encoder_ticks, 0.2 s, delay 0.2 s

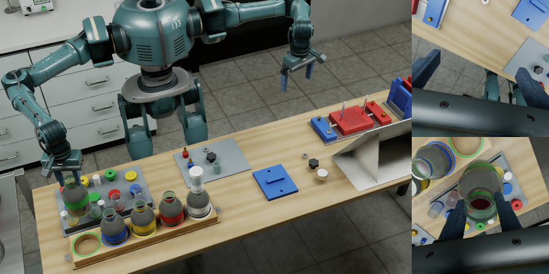R joints 90 63 -86 83 90 -93 39, 497 -414 1054, 0 1 -100, -32 -95 -1, 41. L joints 105 84 -91 110 -84 102 -136, 372 420 1119, 1 0 -100, 29 -96 1, 110. Torso joints 471. Base. Camera 1576 -302 2169, -69 22 -69, 33 94 -3
3068,2768,1064,2992,3071,990,2487,41,3247,3005,1011,3303,1097,3210,499,110,471,0,0,2048

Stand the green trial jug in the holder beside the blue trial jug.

3066,2771,1066,2870,3060,992,2372,32,3247,3007,1012,3304,1098,3211,498,110,470,0,0,2048
